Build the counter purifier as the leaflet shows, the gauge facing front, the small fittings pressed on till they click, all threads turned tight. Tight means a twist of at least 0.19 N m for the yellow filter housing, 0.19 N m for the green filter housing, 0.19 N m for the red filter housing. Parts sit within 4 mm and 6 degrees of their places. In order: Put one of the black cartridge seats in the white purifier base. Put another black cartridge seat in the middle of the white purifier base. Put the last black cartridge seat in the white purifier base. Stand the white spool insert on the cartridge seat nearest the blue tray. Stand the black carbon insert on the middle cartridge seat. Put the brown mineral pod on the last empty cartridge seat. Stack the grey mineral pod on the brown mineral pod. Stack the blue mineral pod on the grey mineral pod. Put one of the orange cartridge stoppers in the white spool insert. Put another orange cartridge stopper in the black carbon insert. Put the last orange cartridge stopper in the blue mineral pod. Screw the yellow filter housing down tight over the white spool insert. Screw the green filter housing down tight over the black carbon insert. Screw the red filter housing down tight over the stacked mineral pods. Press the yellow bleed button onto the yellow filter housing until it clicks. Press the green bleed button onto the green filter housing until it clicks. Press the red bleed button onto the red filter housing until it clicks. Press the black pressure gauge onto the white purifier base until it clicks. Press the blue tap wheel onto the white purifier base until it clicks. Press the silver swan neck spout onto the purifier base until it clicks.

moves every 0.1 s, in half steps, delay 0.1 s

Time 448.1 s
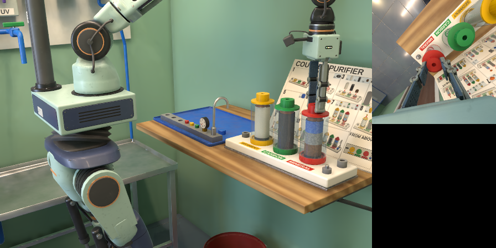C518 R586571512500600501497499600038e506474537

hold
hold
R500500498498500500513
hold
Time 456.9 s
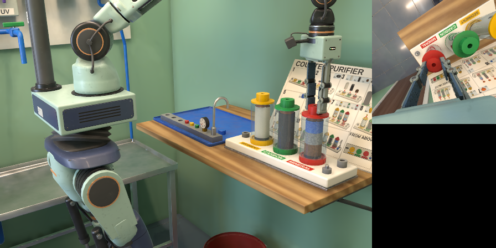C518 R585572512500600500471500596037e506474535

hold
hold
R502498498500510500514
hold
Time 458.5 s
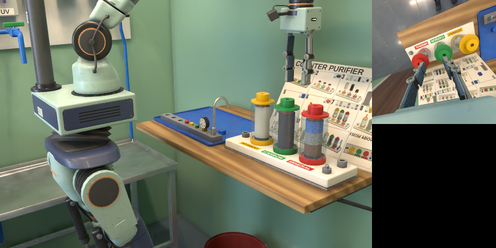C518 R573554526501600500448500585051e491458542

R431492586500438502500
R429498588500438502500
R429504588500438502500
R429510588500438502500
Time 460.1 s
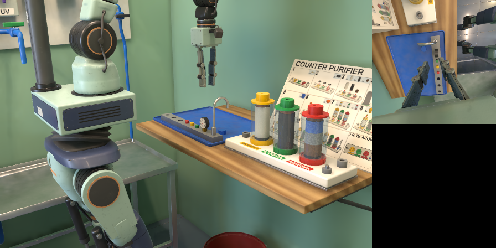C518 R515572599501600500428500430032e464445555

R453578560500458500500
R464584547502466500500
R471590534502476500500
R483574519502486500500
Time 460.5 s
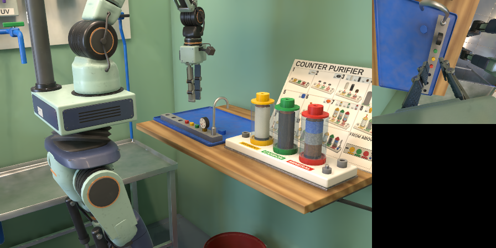C518 R504589612500600499454499411032e471452567

R491554511
R498528502502498500500
hold
hold
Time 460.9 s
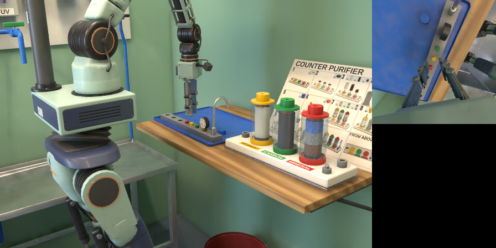C518 R502601615500600500460500408032e475458574

hold
R500510500
R500524500
R500536500
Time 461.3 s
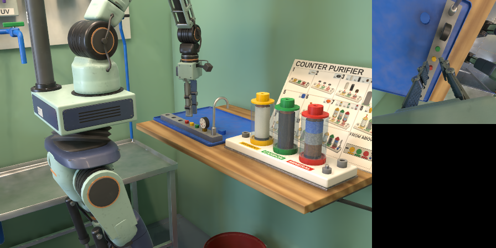C518 R502602615500600500460500408032e476459574

R502538500
R500532500
R500522500
hold
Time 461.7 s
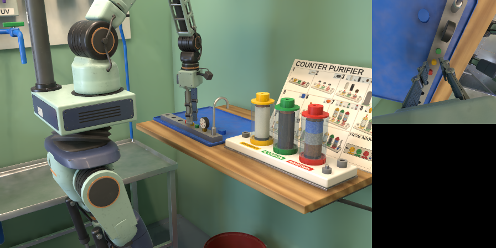C518 R502609615500600500460500408032e479463578

R500502500
R500500500500500500468
hold
hold
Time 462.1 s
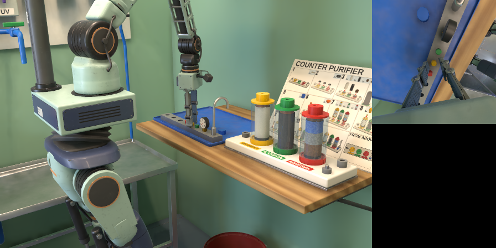C518 R502610615500600500460500408031e479464579

hold
hold
hold
hold
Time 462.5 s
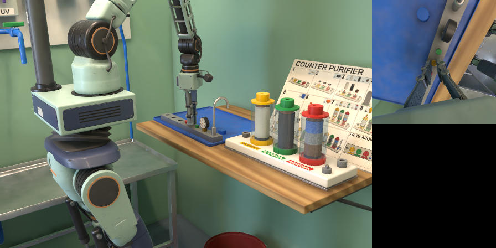C518 R502610615500600500460500408014e479464579

hold
R500486500
R500468500
R504444496
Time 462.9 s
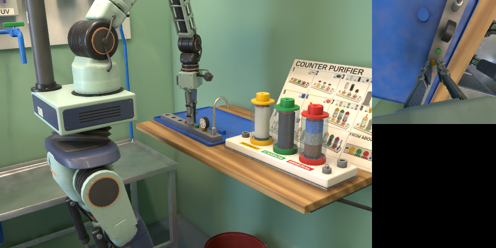C518 R502608615500600500460500408014e479463578

R507426491
R517410483e475454440
R526402472e474452432
R537408459
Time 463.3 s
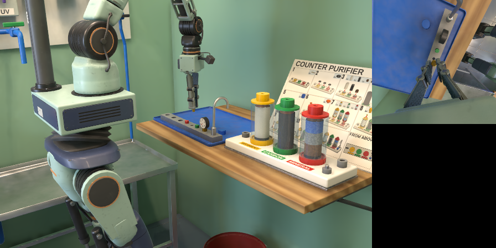C518 R504592612501600501460501408014e473454569

R546412450
R553424442
R559432435
R563442431
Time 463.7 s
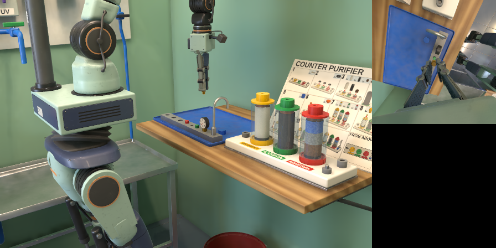C518 R515573601500600501460501408014e468447555

R566448428
R566456426
R570460422
R572468420500502500500
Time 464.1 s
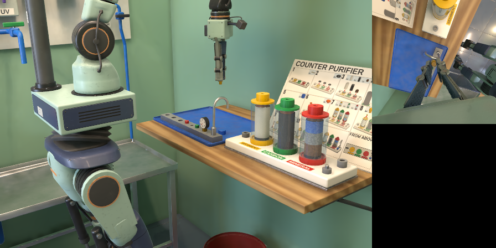C518 R529562585500600501460501408014e466444548

R572476420
R574484418
R574488418
R570500422
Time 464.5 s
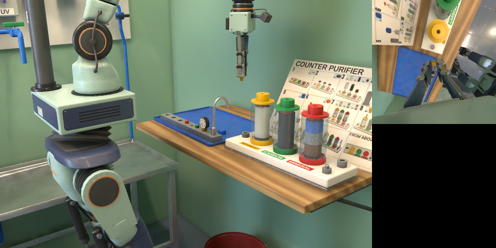C518 R545557567500600501460501409014e471446543

R564510429
R544520450
R526522472
R509514491
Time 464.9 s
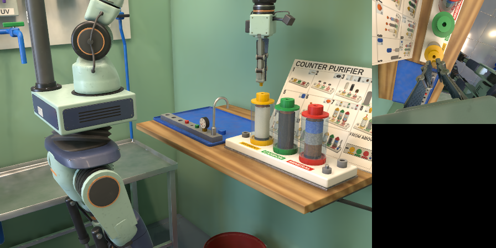C518 R556560554499600501459501409014e479450539

hold
hold
hold
R500514500
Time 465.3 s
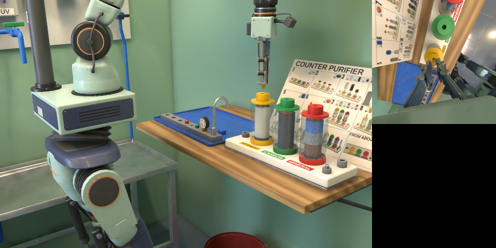C518 R557561553500600501459501409014e481451539

R500526500
R500528500
R500524500
R500524500
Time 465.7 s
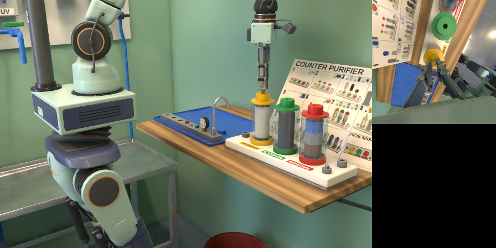C518 R557566553500600501459501409014e482452539

R500526500
R500528500
R500534500
R500536500e514512495
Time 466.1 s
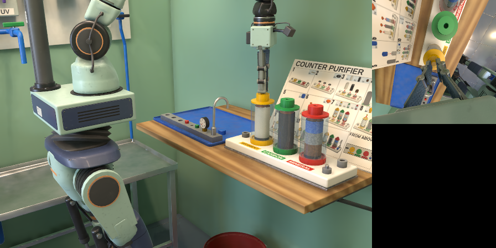C518 R557567554501600501459501409014e484452539

R500532500
R500516500
R500500500
R500496500
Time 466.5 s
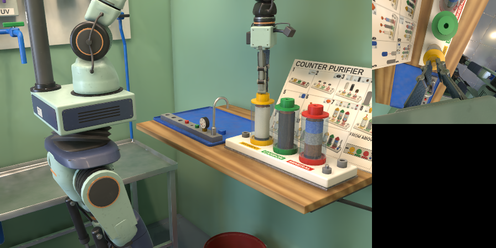C518 R557567554501600501460501409014e484453539

hold
hold
R500498500
R500500500500500500513
hold
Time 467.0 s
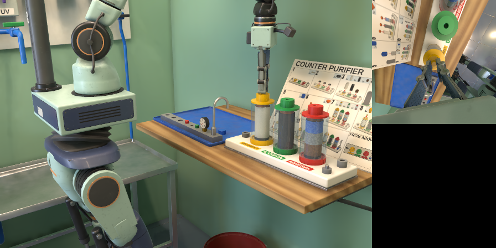C518 R557567554500600501459501409014e483452539

hold
hold
R500498500
R498484502
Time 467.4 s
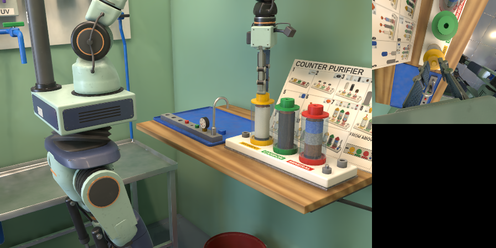C518 R557567554500600501460501409027e483452539

R493468509
R472458528
R452456550
R435468567
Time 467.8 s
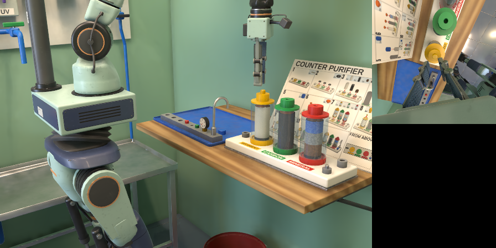C518 R553560558501600501459501409027e479450539

R428484578498500502505
R426500582
R426510580
R424520580
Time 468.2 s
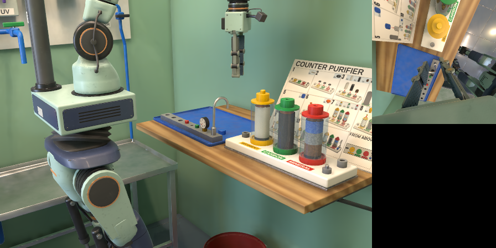C518 R538558574500600500459500409032e469445544

R426530578
R428542576
R432550572
R437562567
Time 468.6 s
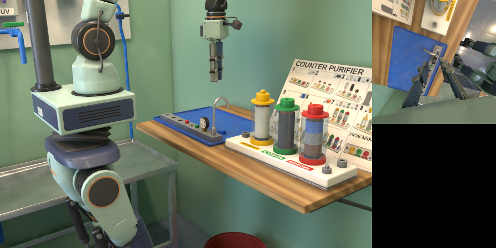C518 R522565591500600500459499409032e465444549

R445572561
R452582552e531524542
R459590541e538530545
R468596531e542538551
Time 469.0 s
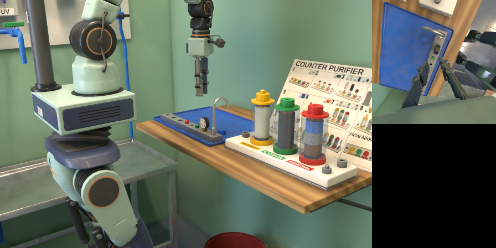C518 R510582603499600499459499409032e469448557

R482592520e538540549
R489572511e531534538
R496544504e520522522
R498522500e511510511
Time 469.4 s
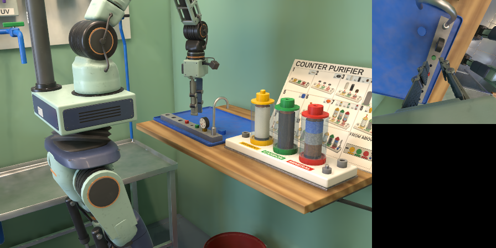C518 R506599607499600499459499409032e477456568

Re502502502
R502500500500500498500
hold
hold
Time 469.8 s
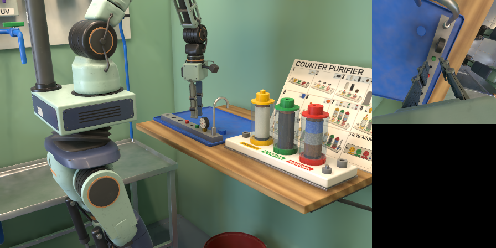C518 R506601607500600500459500409032e478457569

R500512498
R500524498
R502536500
R502538502
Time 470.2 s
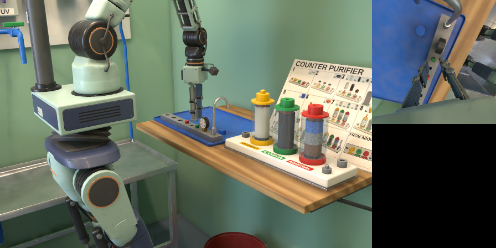C518 R507604607500600500459500409032e479459571

R500532500
R500522500
R500512500
hold
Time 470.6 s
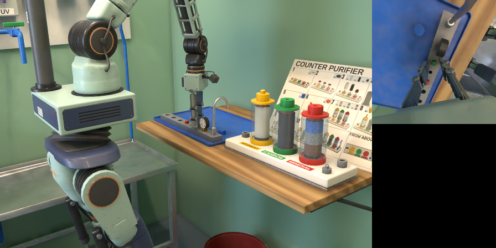C518 R507610607500600500459500409032e482463574

hold
R500498498500500500468
hold
R500500500
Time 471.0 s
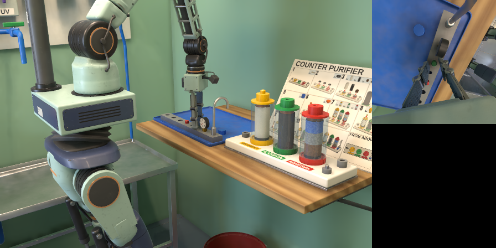C518 R507610607500600500459500409025e482463575

hold
hold
hold
hold
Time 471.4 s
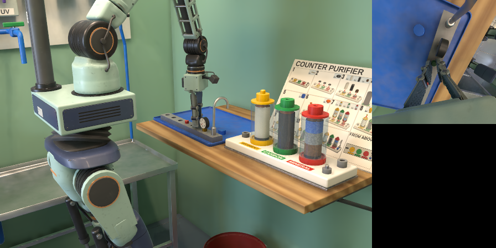C518 R507610607500600500459500409014e482463575

hold
R500488500
R500470500
R502450498
R504434496
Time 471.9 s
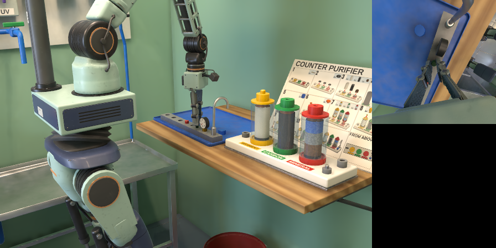C518 R507607607500600500459500409014e481461573

R509416491
R517404483e467454438
R526400474
R531406463
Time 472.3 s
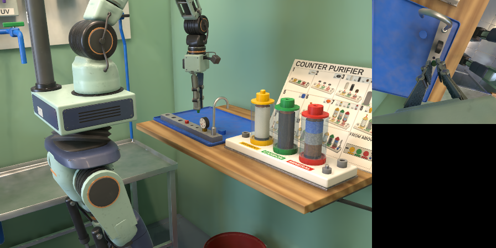C518 R509590605500600500459500409014e474452563

R537414457
R542420450
R552424444
R553434440
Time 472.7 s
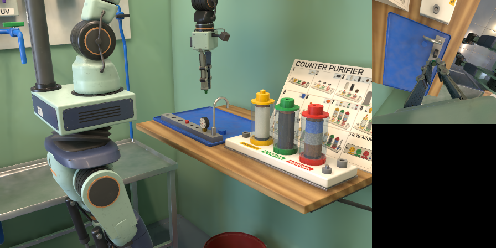C518 R516571596500600500459500409014e466445551

R557444437
R561448431
R561456429
R562460427500500500500
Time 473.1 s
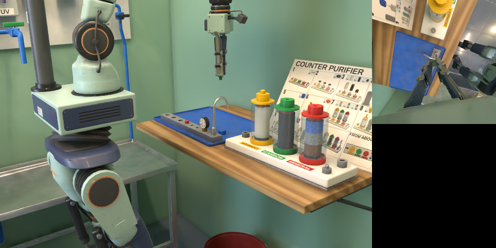C518 R529558582500600500460500409014e463443545

R566466424
R568474422
R568482422
R568486422
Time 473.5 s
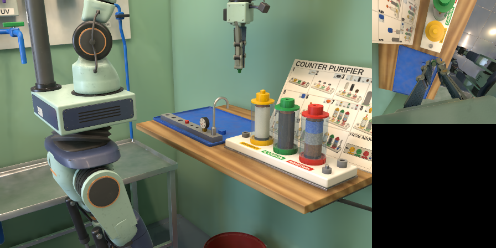C518 R543550566500600500460500408014e467444541

R568494422
R566502422
R566512422
R564524425
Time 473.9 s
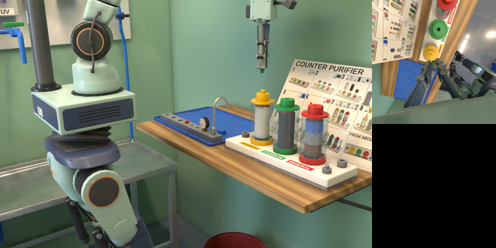C518 R557548549500600500460500408014e476448537

R559540433
R548552446e550536474
R528548468
R511536487
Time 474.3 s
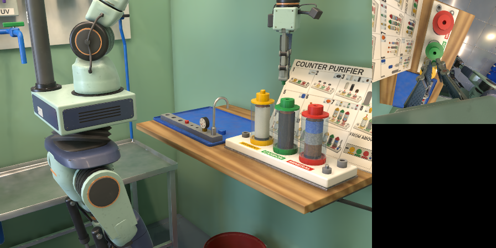C518 R570556534499600500460500409014e488456532

R502518498
R500506500500500500500
R500500500
hold
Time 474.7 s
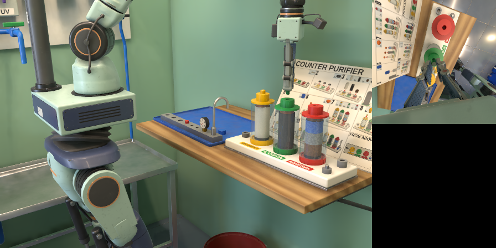C518 R571561533500600500460500409014e490458531

R500502502
R500512502
R500524502
R500528500
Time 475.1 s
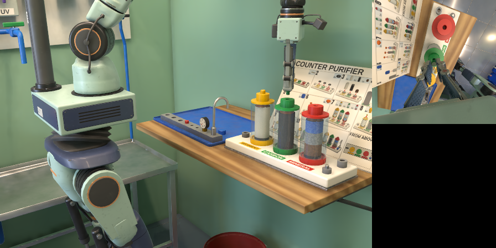C518 R571562533500600500460500409014e491458531

R500526500
R500524500
R500524500
R500528500
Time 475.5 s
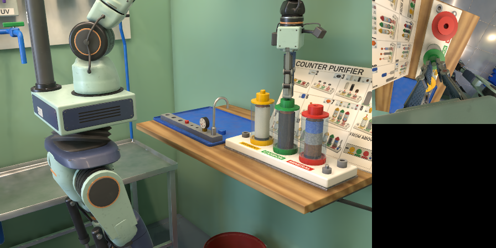C518 R571567533500600500460500409014e493459531

R500536500
hold
R500534500
R500518500
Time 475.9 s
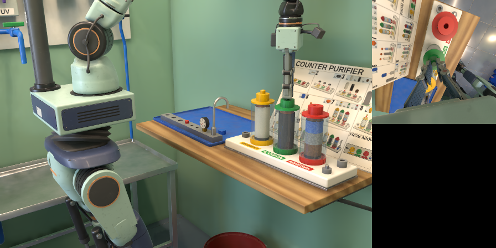C518 R571567533501600500460501409014e493460531

R500502500
R500498500
hold
hold
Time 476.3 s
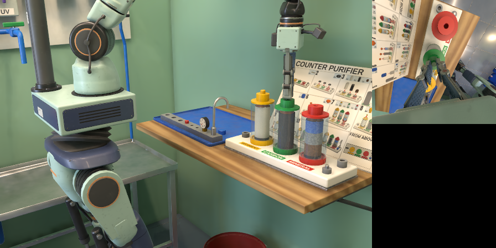C518 R571567533500600500460500409014e492459531

hold
R500500500500500500513
hold
hold
hold
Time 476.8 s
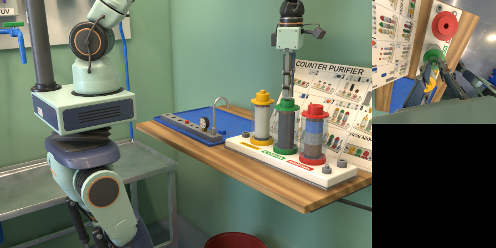C518 R571567533500600500460500408027e492459531

R500498502
R498484502
R495468508500498500500
R476456528500490500500
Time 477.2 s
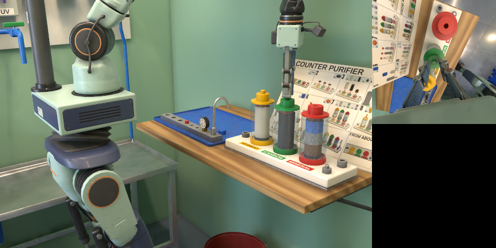C518 R571565533500600500460500408027e492459531

R458454552500484500500
R441464571500478500500
R434480582500474502505
R429494586500472502500
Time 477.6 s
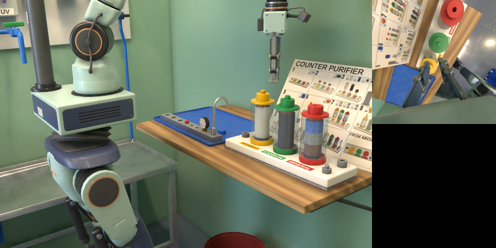C518 R561557545501600500472501404028e483452535

R429502586500472502500
R429508586500472502500
R431514586500474500500
R431518586500474500500
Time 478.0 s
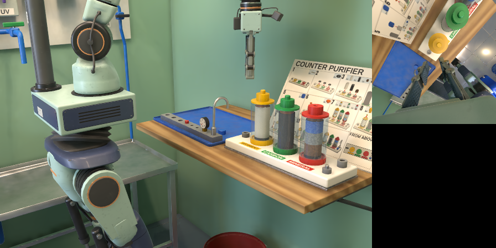C518 R546557564500600500493500400032e473447539

R429522586500472502500
R432526582500474502500
R434530582502474502500
R432532582502474502500
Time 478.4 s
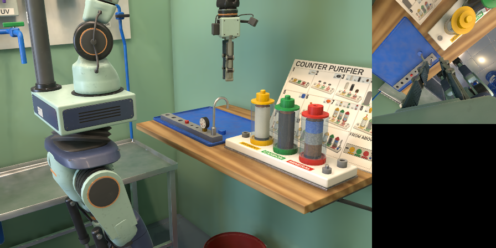C518 R531563582500600499513499401032e468445544

R432538584502474500500
R434542582500474500500e510508527
R434546578500474502500
R438550575502476502500
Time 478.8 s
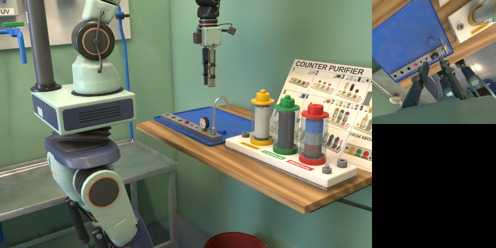C518 R516571600500600499532499405032e468446550

R438556575502476500500
R442564573502478500500
R447572566500480500500
R456580554500484500500
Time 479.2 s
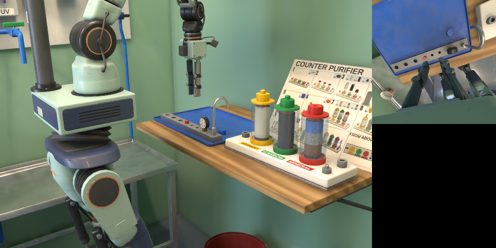C518 R503584615500600499548500412032e472450560

R467580539502488500500
R480564522502492500500
R493544509502496500500
R498522502
